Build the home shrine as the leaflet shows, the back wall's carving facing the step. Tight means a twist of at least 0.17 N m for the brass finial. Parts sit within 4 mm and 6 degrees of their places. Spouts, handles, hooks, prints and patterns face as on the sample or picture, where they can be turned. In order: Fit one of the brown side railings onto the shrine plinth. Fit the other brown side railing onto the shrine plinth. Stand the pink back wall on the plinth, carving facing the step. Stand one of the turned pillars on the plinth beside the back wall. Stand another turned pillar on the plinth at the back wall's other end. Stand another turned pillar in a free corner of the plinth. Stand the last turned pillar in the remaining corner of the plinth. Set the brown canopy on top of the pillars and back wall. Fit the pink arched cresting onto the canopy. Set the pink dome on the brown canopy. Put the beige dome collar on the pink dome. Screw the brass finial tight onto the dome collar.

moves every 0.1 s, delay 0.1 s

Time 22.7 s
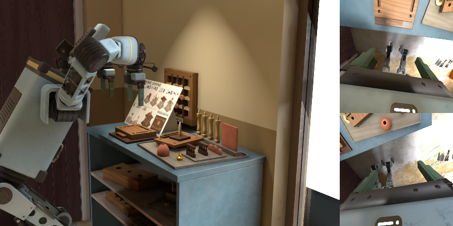C512 R464589705500600500544500410110e431534635 L424595787500600500544500410110e386553853

hold
R500498500 L500498500
R500493500e499494500 L500493500e504502501
R499486500e498487500 L500487500e507500501
R499481500500500499500e497481500 L500481500500500499500e506494500
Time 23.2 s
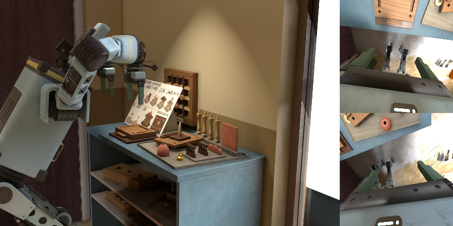C512 R463587705500600500544500410110e431533635 L424593787500600500544500410110e387553853

R500477500e497478500 L499476500e504489498
R500473500e496477500 L499472499e503485497
R500475499e496477500 L500476499e501484497
R500479499500500500500e496478500 L500479500501500500500e500484498
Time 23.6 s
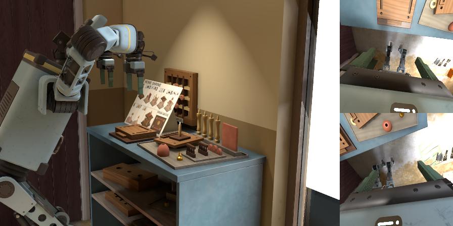C512 R463577705501600500543500410110e429524636 L424583786501600500544499410110e389549853

R500479500e497478500 L500479500e499483498
R499479500e497477500 L500480500e498483498
R499479500500500499500e496476500 L499479500500500499500e497482498
R500479500e495476500 L499478500e496482498
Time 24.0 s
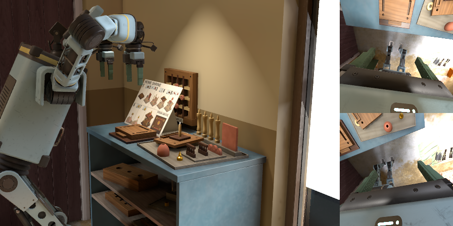C512 R463566705502600500544500410110e428514636 L424573786501600501544500410110e388541852

R500480500e496477500 L500480500e496482497
R499480500e496477500 L500481499e496482497
R500480499e495476500 L500480499e495482496
R500480499e495475501 L499479500e494482496
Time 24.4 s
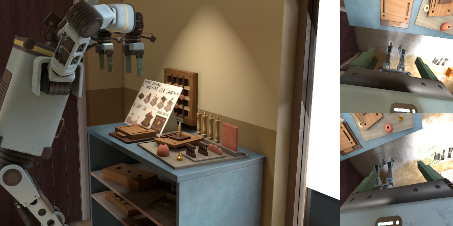C512 R463558705502600501543500410110e426504636 L423565786502600501545500410110e386533851

R500481500e495475502 L500480500e493482496
R500482500e495476502 L500482500e493484495
R501483500e495477503 L501484500e493487494
R501487501e496478504 L502487501e491489494
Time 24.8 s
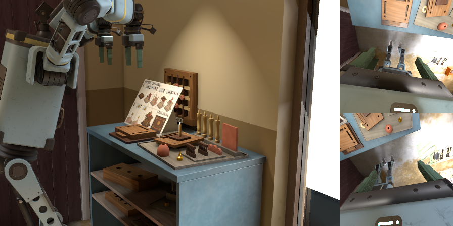C512 R463549705502600501543500410110e424493637 L423555786502600501544500410110e384526849

R502494501500500501500e499482506 L502493501499500501500e492494494
R503501501499500502500e503492505 L502500501499500502500e498502496
L502504501
hold
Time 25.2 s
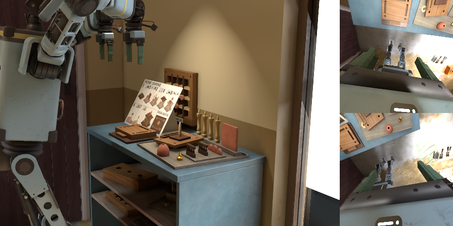C512 R463547705500600500543500410110e423485639 L424554787499600499545500410110e381523846

R499496500
hold
hold
B503500507
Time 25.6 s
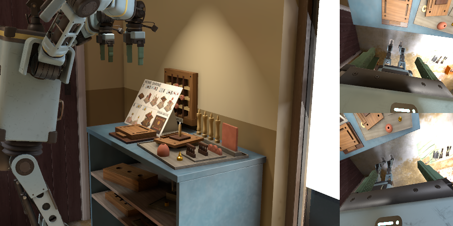C512 R463547705500600500544500410110e424486640 L424553787500600500545500411110e381524846

B508499521
B513498536
B518498549
B522498561
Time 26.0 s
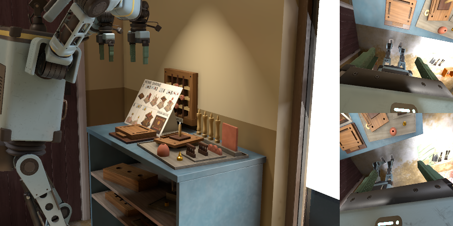C512 R469547715500600500550500414110e432486645 L423553793500600500551500414110e378524849

B525498568
B526498571
B525498570
B524497566
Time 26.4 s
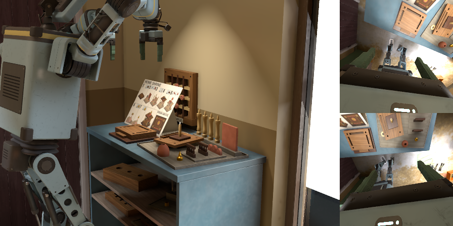C512 R480547744500600500567500426110e457486667 L419553811500600500568500426110e364524856

B521497559
B517498547
B512499534
B506500517
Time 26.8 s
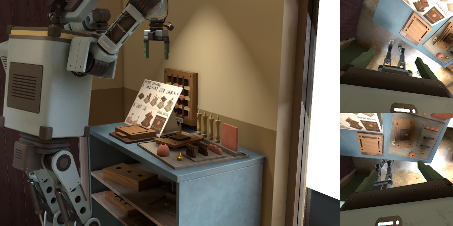C512 R484547769500600500578500438110e475486690 L414553825500600499579500439110e350524860

hold
hold
hold
hold
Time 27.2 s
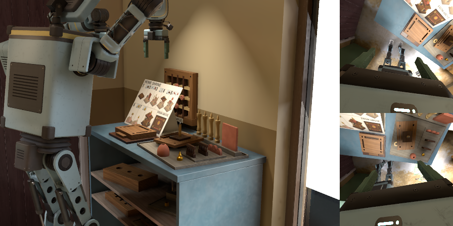C512 R484547771500600500579500439110e478486695 L412553826500600500580500440110e347524860

hold
hold
hold
hold
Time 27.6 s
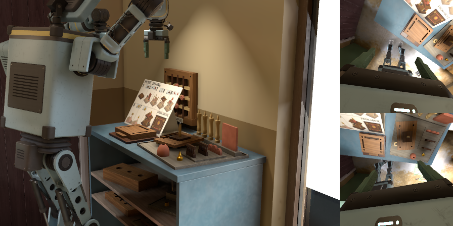C512 R484547771500600500579500439110e478486694 L412553826500600500580500440110e347524860

R503497496500497500460e506507495 L493500504500498500500e489495501
R507497492500494500460e513514490 L485501509500496500500e477488503
R511510485500491500460e516520484 L474500515500493500500e462484503
R514527479500488500500 L465500520500490500500e453485503
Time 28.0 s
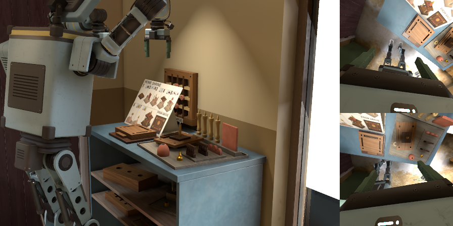C512 R485546770500600500582500443110e480489692 L409553828500600500582500442110e343521861

R517536475500486500500 L460499523500489500500e448489502
R519540474499484500460 L458501524499488500500e451501502
R520540474500484500460 L458499525500488500500e452507501
R520541474500484500463 L458499525500488501500e454510499
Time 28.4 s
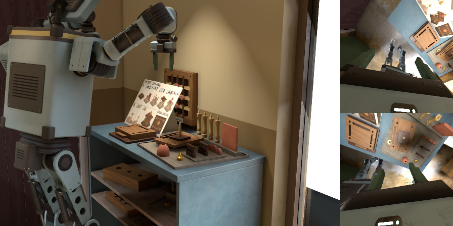C512 R494562758500600500593500463060e488502682 L391553839501600500591499458110e321518862

R519541473500484500500 L458500525500488501500e456512497
R519540473500484500500 L459500524500489500500e457511494
R519541473500483500500 L462500522500489500500
R520540474500484500500 L468500518500491501500
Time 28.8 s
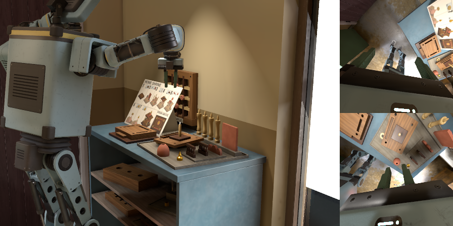C512 R503581746500600500599500486030e493521671 L373554850501600499597499475110e301522861

R519537476500485499500 L479499512501494501500
R518536479499486499500e496577487 L489500507501497500500
R518536479500485499500e489567491 L495500504500498500500
R519538476500485499500e483553489
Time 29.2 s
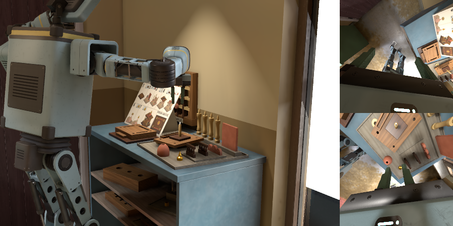C512 R511597736500600501600500509030e493553663 L364553855501600500598500483110e292526859

R520542472499485500500e481537486
R522540473499484499500e482524486
R520538475499485499500e484520489
R517535478500487500500e487516492
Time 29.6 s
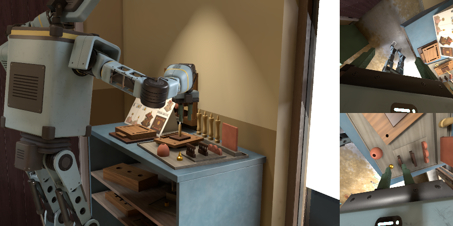C512 R519615724500600500595500532030e485570657 L364553855500600500599500483110e291526858

R513532484500491499500
R508533490500494499500
R504528495
R502520498500499500500
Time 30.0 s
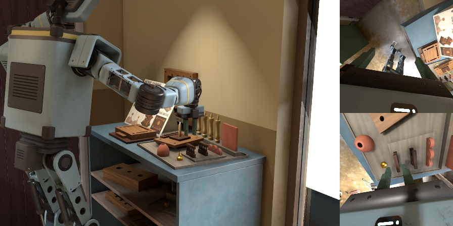C512 R524629718500600500590500544030e480576654 L364553855500600500599500483110e291526859

R500511500
hold
hold
hold
hold
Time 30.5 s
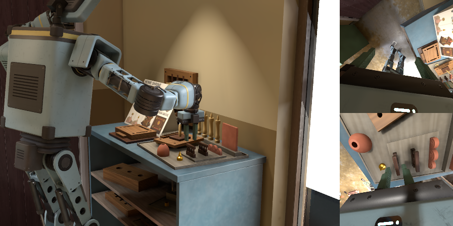C512 R524633718500600500590500544030e480577655 L364553855500600500599500483110e291526859

R501506498
R501514497500501499500
R501520497
R501522498499501500500
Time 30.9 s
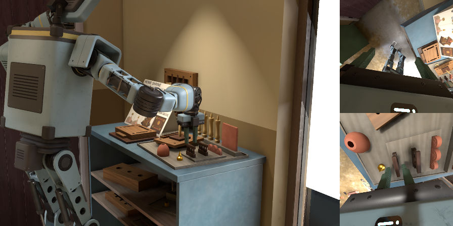C512 R524637717500600500590500543030e479578654 L364553855500600500599500483110e291526859

R501519499
R500513501
R500507500
hold
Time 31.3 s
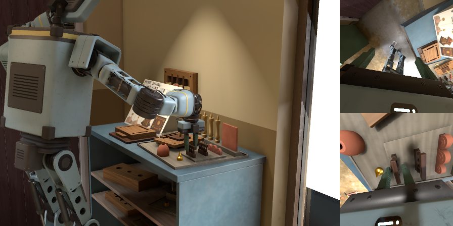C512 R524645717500600499590500543030e479580655 L364553855500600500599500483110e291526859

hold
R500499500501500500470
hold
R499500500500500500500
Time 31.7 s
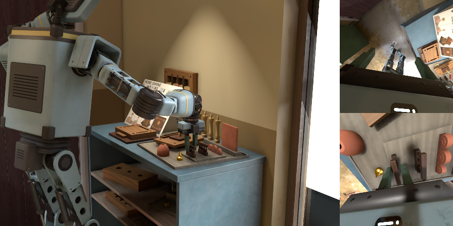C512 R524644716500600500590500543019e479581655 L364553855500600500599500483110e291526859

hold
hold
hold
R500491501
R499481503500501500500
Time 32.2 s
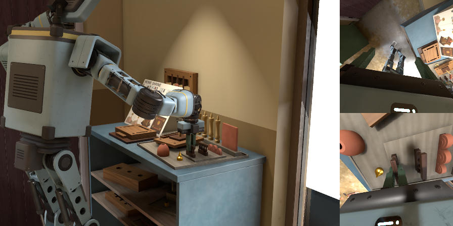C512 R524644717500600500590500543010e479581655 L364553855500600500599500483110e291526859

R494475509500503500500
R487475517500507500500
R480479528500511500500
R474486535500513501500
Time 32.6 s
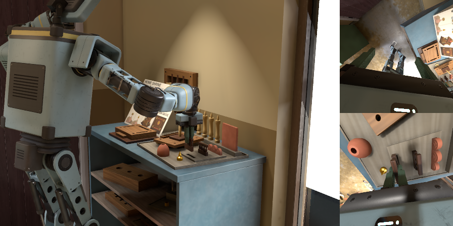C512 R521635721501600500593499538010e480578655 L364553855500600500599500483110e291526859

R471489540500515501500
R470492543500516500500
R469493545500517500500
R468494545501517500500e509522538
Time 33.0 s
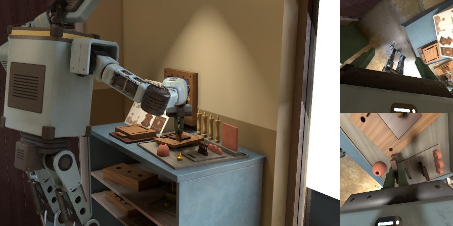C512 R510630738501600499599499517010e487580665 L364553855500600500599500483110e291526859

R468495545501516500500e512514539
R469496544500516500500e512509542
R468498544500517501500e511509545
R469496544501517500500e509505545
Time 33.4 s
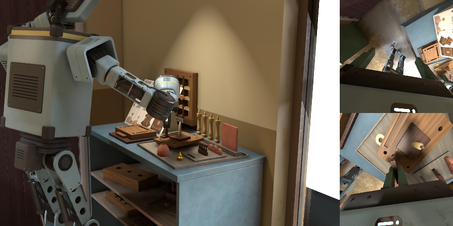C512 R496628757501600499600499492010e491588682 L364554855500600500599500483110e292526859

R467499544500517501500e508504548
R469497545501517500500e506499549
R469498544501517500500e504496550
R469497544501517500500e502492550
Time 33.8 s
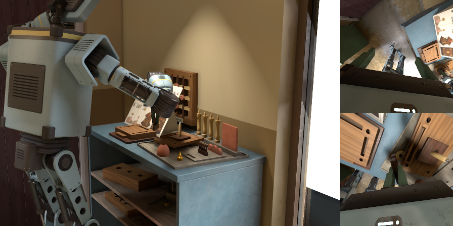C512 R484627775501600499596499470010e495589703 L364553855500600500599500483110e291526859

R468498543500517501500e500490551
R469497544500516501500e497488551
R469498544500516500500e490493550
R469497544501517500500e486492549
